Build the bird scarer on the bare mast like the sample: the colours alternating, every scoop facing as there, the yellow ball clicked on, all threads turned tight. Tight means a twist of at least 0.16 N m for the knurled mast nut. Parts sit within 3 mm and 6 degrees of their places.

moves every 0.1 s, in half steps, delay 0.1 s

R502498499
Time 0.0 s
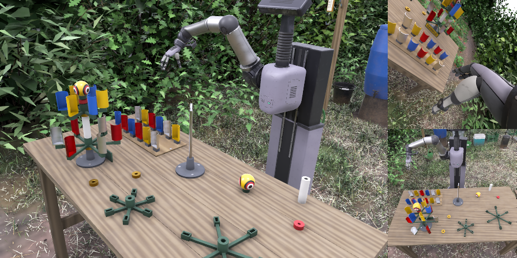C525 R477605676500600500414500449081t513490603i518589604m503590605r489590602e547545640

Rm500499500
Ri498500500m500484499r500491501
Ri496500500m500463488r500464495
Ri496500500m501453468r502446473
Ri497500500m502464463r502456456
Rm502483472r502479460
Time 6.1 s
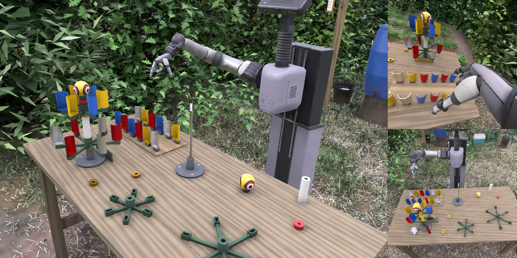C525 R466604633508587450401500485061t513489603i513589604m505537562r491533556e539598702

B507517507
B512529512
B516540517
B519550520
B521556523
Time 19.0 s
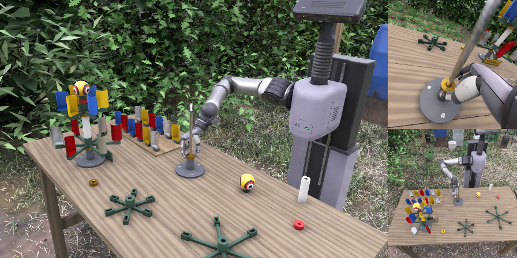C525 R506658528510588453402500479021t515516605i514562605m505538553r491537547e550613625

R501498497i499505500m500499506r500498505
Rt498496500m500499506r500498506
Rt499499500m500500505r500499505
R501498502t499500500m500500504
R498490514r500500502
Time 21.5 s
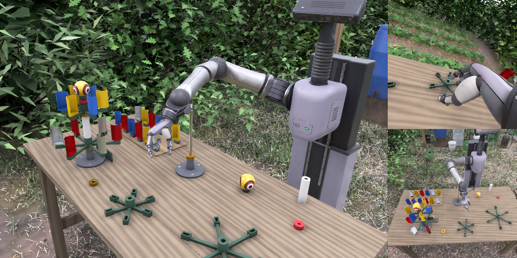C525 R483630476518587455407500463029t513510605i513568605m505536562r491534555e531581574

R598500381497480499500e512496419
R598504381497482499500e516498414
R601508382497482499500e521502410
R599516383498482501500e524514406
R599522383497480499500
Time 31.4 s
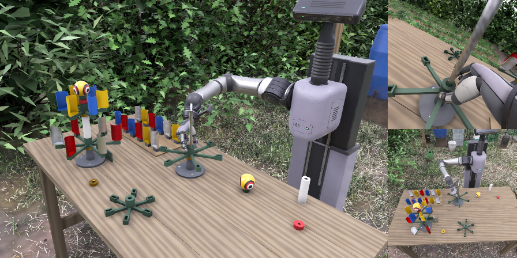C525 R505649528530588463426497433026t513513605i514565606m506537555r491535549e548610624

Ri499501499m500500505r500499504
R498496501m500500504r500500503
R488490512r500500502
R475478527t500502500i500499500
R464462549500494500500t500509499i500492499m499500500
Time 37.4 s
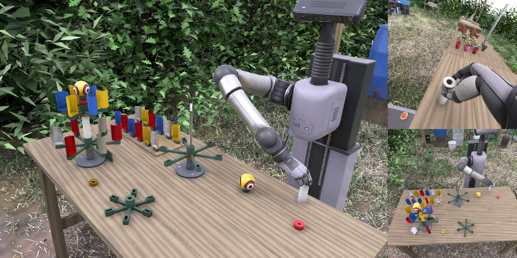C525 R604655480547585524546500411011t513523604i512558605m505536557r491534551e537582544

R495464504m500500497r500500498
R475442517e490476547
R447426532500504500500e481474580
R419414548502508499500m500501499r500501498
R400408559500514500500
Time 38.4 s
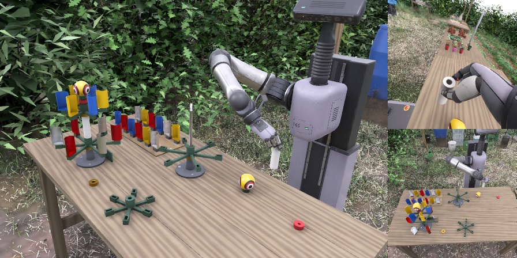C525 R577627496550585517534499406012t513523604i512557605m505537553r491535547e534574580

R382410559503520501500
R379410558503520501500
R378410556501520502500e512516552
R378410555500518500500
R378410555500518500500
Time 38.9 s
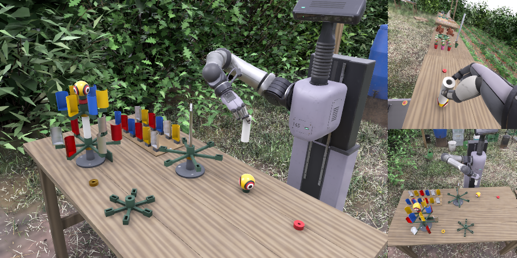C525 R551607508552585510520500402012t512523604i512557605m505538552r491536547e538576598

R377410553502520499500
R376410551503520501500
R376414551501520502500
R376418551501518502500
R389432547501516502500
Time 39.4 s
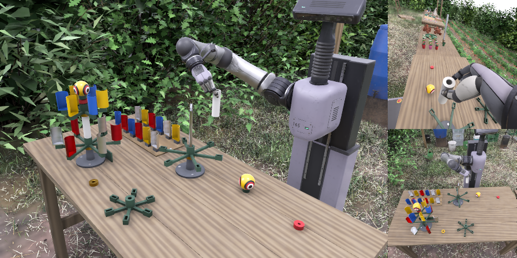C525 R525588520553585503506500400012t512523604i512557605m505538552r491536547e539575599

R406450539501514502500
R434474525501510502500
R459492516
R481502507
hold
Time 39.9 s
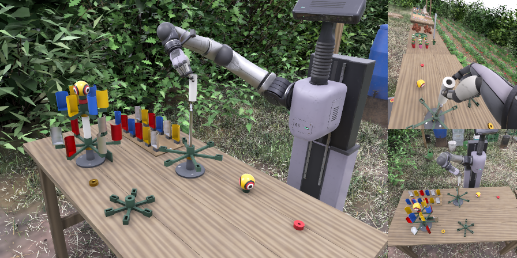C525 R506579528553585498496499400012t512523604i512557605m505538552r491536547e538571591

hold
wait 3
R503498496
hold
hold
R504498498
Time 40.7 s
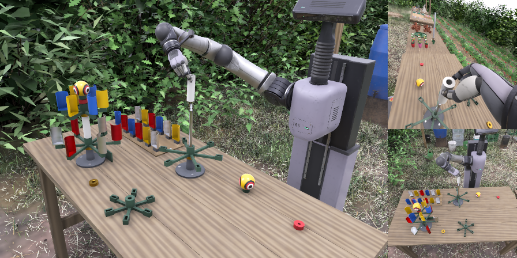C525 R505580528553585498496500400012t512523604i512557605m505538552r491536547e537571590

hold
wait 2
R504508500501502497500
R505518502500502496500
R504530503500502496500
R503536501
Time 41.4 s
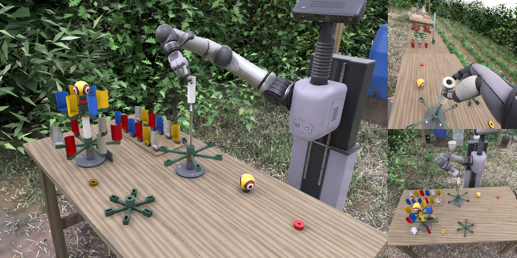C525 R505582528554584497495500400012t512523604i512557605m505538552r491536547e537571591

R502542499
R504544498
R502554499
R502566499t500520493
R502588499
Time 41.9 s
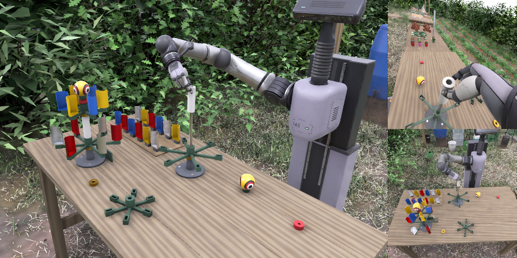C525 R505592528555584497495500400012t512523604i512557605m505538552r491536547e537575595

R502608499e492548529
R502622499
R502624499
R503610501
R504590500t502515496i503485496
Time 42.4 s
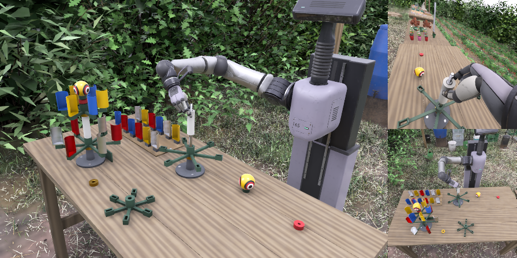C525 R505616528555584497495500400012t511524604i512558605m505538552r491536547e535584601

R502560499t501505499i501495499
R502536499t500499500i500501500
R502516499t500498500i499502500
Rt500497500i500503500
Rt500496500i500504500
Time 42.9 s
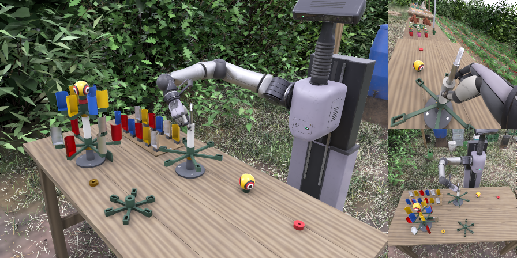C525 R505627528555584497495500400015t511521604i512560605m505538552r491536547e535588602

Rt501491500i500507500m500499504r500499504
Rt501493500i500504500m500499505r500498505
Rt501495500m500500505r500498506
R500498500t501498500m500500505r500499505
R491492500m500500505r500500504
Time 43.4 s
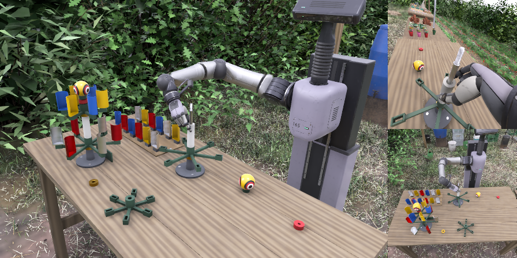C525 R505627528555584497495500400026t512513604i512566605m505537557r491534552e535589602

R478484500t500496500i500503500m500499504
R462472500t500493500i500506500
R456460501
R467436500
R487412500
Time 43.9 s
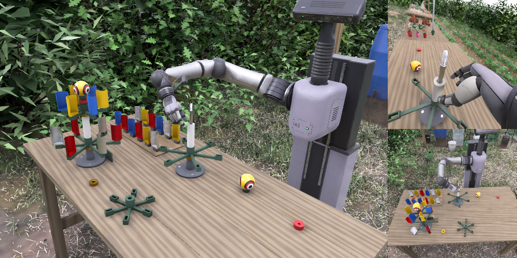C525 R498622528555584497495500400034t512507605i512571605m505536562r491534555e533587597

R504390500
R511384499
R511400499
R508424498
R505462497
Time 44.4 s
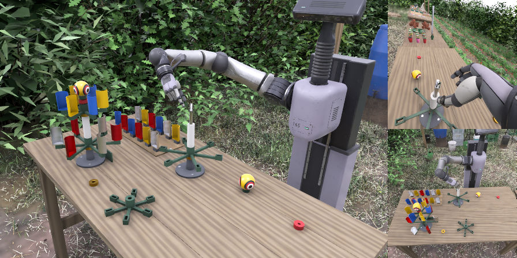C525 R498600528554584497495500400035t512506604i512572605m505536562r491534555e534579593

R504490498
R502506499
hold
hold
hold
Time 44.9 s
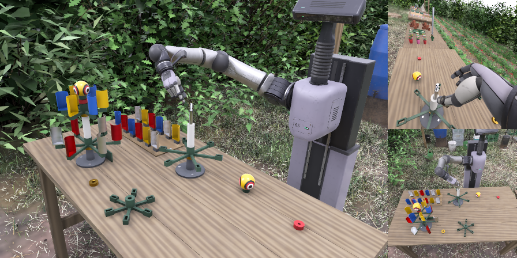C525 R498598528555584497495500400035t512506604i512572605m505536562r491534555e535578592

hold
B500497500
B500490500
B500479501
B500468501
B500458501
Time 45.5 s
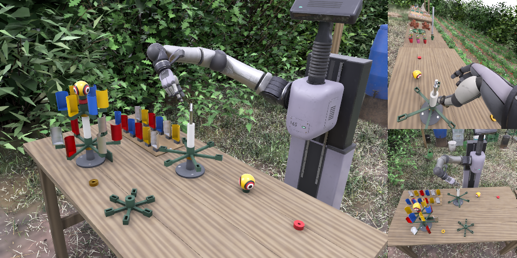C525 R495598532554584498495500400035t512506604i512572605m505536562r491534555e532578595

B500449501
B500442502
B500437502
B500433502
B500431501
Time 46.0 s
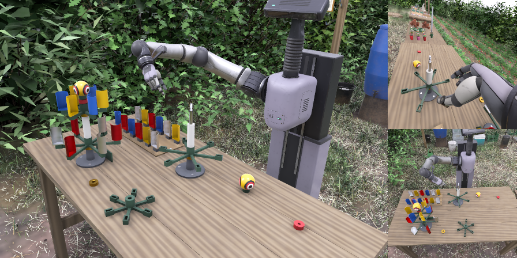C525 R475598553555584498496500400035t512506604i512572605m505536562r491534555e513578614

B500431501
B500434502
B500437502
B500442502
B500449501
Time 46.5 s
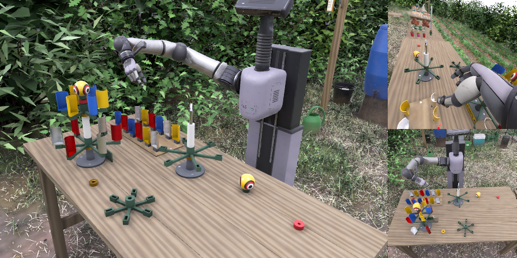C525 R452598579555584498496500400035t512506604i512572605m505536562r491534555e489578640

B500458501
B500468501
B500479501
B500490500
hold
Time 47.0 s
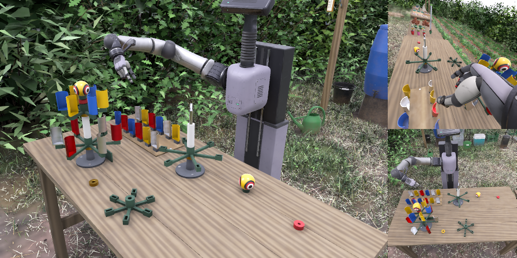C525 R439599591555584498497500400035t512506604i512572605m505536562r491534555e475578655

hold
hold
hold
R512510492500494504500
R524522477501486511500
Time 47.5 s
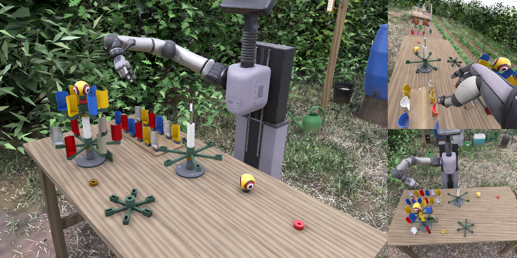C525 R440599591555584498497500400035t512506604i512572605m505536562r491534555e475578655

R543546459499472521500
R554570447498462528500
R563590443494454534500
R565598442492450535500
R565600442489450537500
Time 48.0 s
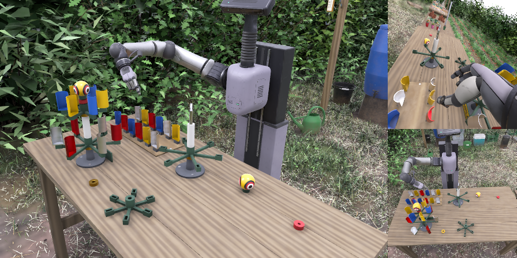C525 R449612582538592508521500402035t512506604i512572605m505536562r491534555e474578655

R565600442488450535500
R565600442483450535500
R563600443482450531500
R554592452482456527500
R540582463484462521500
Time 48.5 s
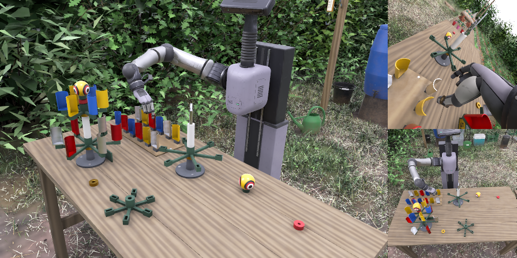C525 R461634570511599507556500417035t512506604i512572605m505536562r491534555e472581652

R525562479487474515500
R514542491492482511500
R507522497
R502508499497496504500e497512504
hold
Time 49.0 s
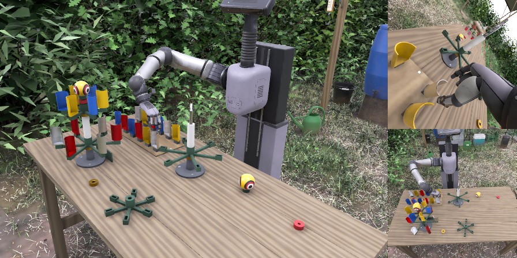C525 R465646566500600501569500427035t512506604i512572605m505536562r491534555e471584648

hold
hold
R504508498500502500500
R505518496
R503530496500502500500
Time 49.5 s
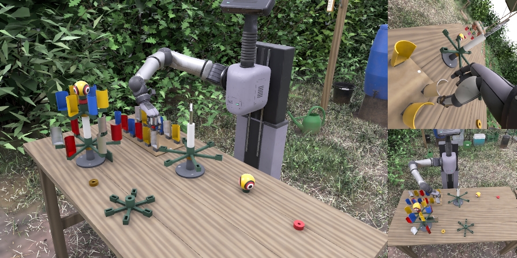C525 R465646566500600500569500427035t512506604i512572605m505536562r491534555e470586649

R504534498t500505500i500495500
R502530499t500506500i500494500
R502520499
R502510499t500504500i500495500
Rt500504500i500495500
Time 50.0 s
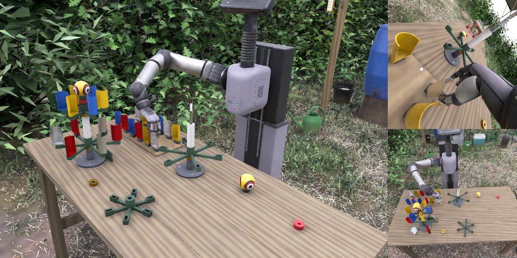C525 R465653565500600500568500427027t512511605i512566605m505536562r491534555e470588648

Rt500499500i500498500
Rt501504500i501496500
R502500499t501510499i501490499m500500498r500500498
R502498499t501515498i502486498m500500497
R502484499r500500497
R504464500500502500500t501516497i502485497m500500497
R514438498500506500500r500500498
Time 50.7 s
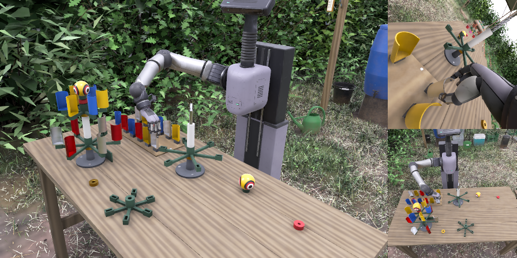C525 R465652565500600500568500427024t513513605i513563605m505536559r491534553e470588648

R530418492500512500500m500500497r500500498
R560408482500526500500r500500498
R589406473500540500500
R613416463500552500500m500500498r500501498
R624432458500554500500e539418499
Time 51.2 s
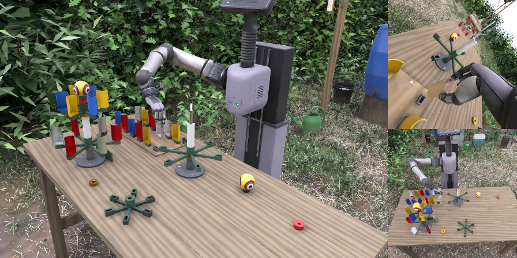C525 R473636563500600500558500418023t513514604i513563605m505537556r491534550e473579651

R614460460499548498500
R595484467499540498500m500501498r500501498
R561504479499526498500
R534514488499516498500
R515512495
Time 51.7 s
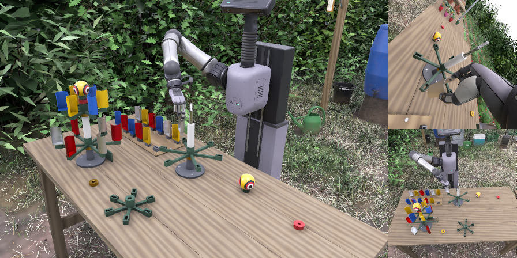C525 R495628556500600500528500404024t513514604i513563605m505537553r491536548e482563648

R505508497
hold
R502500499
hold
R502500499
R502508499500498500500
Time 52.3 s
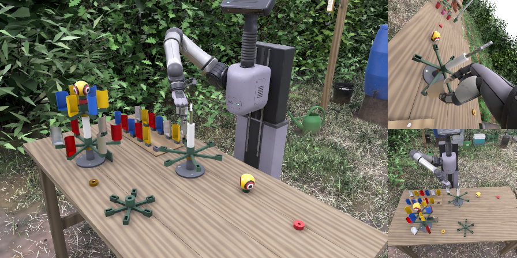C525 R497630555500600500525500403024t513514604i513563605m505538553r491536547e482561647

R504516498500496500500
R504524498
R502528499
R502526499
R499522498502498499500t502515498i501485497r500501500
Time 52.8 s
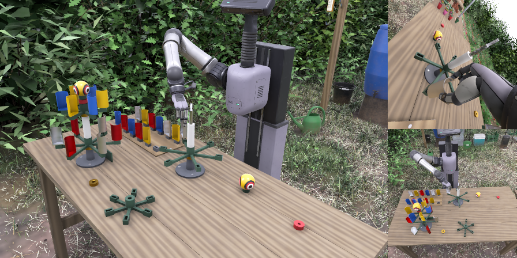C525 R497634555501600500527499404024t513514604i513563605m505538553r491536547e482562645

R488512493500484500500
R472506484500468500500
R455502475500448500500
R443500465500432500500
R437500453500422500500
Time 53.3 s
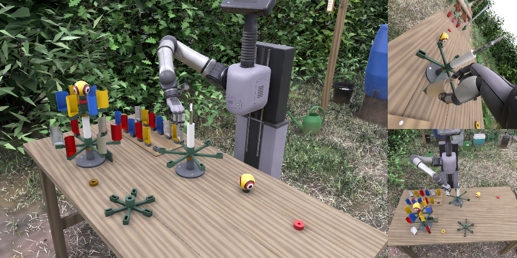C525 R492636552501600500546500411024t513514605i513563605m505538553r491537547e476570643

R440500440500414500500
R448500434500414500500
R459498433498418501500t501512498i501489498
R473498440498430501500t500504500i500496500
R483498451498444501500t500499500i500501500
